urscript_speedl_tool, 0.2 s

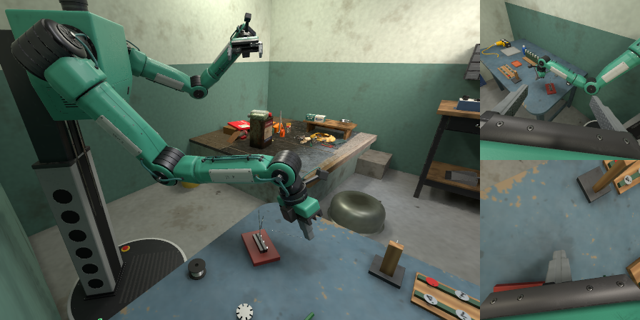R 184 439 480, 38 92 -6, 45 -24 -86, 0. L 19 -3 980, -4 41 -91, -99 7 8, 110. Camera 527, 0 41 91, 100 0 0

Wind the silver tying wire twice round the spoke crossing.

speedl(in_tool([-0.024, 0.019, -0.001, -0.01, -0.03, 0.08]), a=5) # right
rq_move(255) # right
speedl(in_tool([0.000, 0.000, 0.000, 0.00, 0.00, 0.00]), a=5) # left
rq_move(0) # left
